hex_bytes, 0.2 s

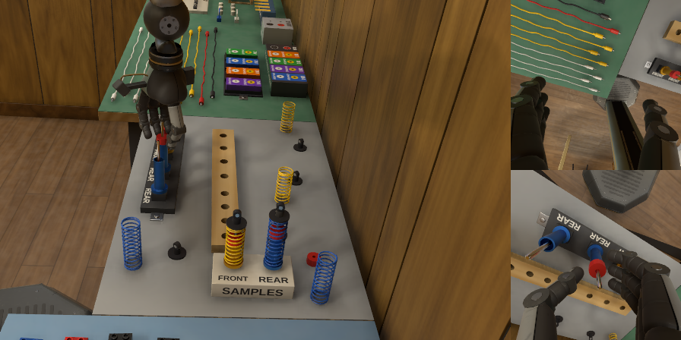R -134 521 886, -3 100 4, -60 -5 80, 33, tips 0 -26 145, 23 24 146, 0 25 147, -23 24 146. L -217 371 1265, 0 100 0, 27 0 -96, 126, tips 0 76 145, 23 -74 147, 0 -74 147, -23 -74 147. Base. Camera 1451, 5 55 83, 100 -8 0

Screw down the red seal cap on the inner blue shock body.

7F37FE80080584A29EBDB800800800800800800800800800800800800800800800800800800000800800800800800800800800800800800800800800800
